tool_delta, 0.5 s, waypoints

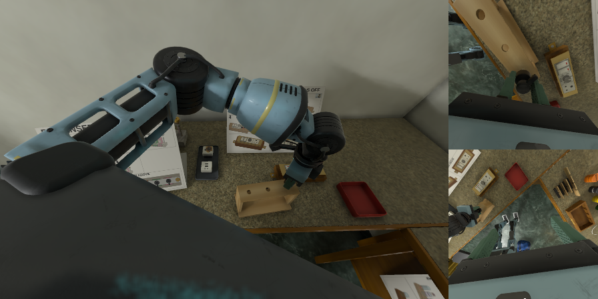R 480 87 105, 0 100 0, 91 0 -42, 110. L 210 433 232, 0 100 0, 62 0 78, 31. Base. Head 25 50. Camera 585, 0 77 64, 100 0 0

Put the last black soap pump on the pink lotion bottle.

R500500500 L525498381500500485470 B500500500
